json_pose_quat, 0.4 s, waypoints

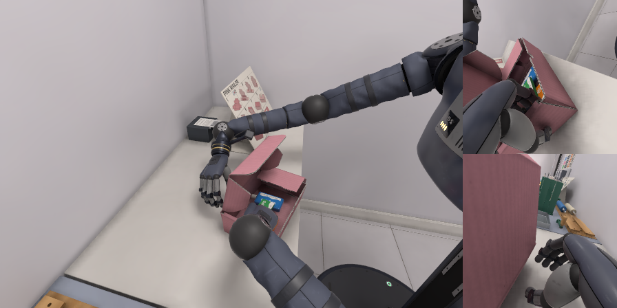R 583 15 56, -31 38 -87, 23 92 32, 42, tips 15 18 124, 22 75 125, 4 75 125, -12 75 122, -28 78 109. L 471 103 38, 31 -19 -93, 33 94 -8, 23, tips 16 -29 123, 21 -68 126, 4 -66 125, -12 -62 122, -28 -62 109. Base. Camera 413 461 543, 25 -79 -56, -96 -28 -4
{"right": {"position": [0.583, 0.015, 0.056], "rotation": [0.180, -0.084, -0.963, -0.184], "gripper": 0.042, "thumb": [0.015, 0.018, 0.124], "index": [0.022, 0.075, 0.125], "middle": [0.004, 0.075, 0.125], "ring": [-0.012, 0.075, 0.122], "little": [-0.028, 0.078, 0.109]}, "left": {"position": [0.471, 0.103, 0.038], "rotation": [0.170, 0.157, 0.970, -0.070], "gripper": 0.023, "thumb": [0.016, -0.029, 0.123], "index": [0.021, -0.068, 0.126], "middle": [0.004, -0.066, 0.125], "ring": [-0.012, -0.062, 0.122], "little": [-0.028, -0.062, 0.109]}, "base": [0.000, 0.000, 0.000]}

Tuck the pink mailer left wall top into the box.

{"right": {"position": [0.586, 0.017, 0.053], "rotation": [0.180, -0.084, -0.963, -0.183], "middle": [0.005, 0.075, 0.125], "little": [-0.028, 0.077, 0.109]}, "left": {"position": [0.474, 0.106, 0.028], "rotation": [0.167, 0.156, 0.972, -0.064], "gripper": 0.007, "thumb": [0.016, -0.037, 0.122], "index": [0.021, -0.060, 0.124], "middle": [0.004, -0.063, 0.124], "ring": [-0.012, -0.061, 0.121], "little": [-0.027, -0.063, 0.109]}}
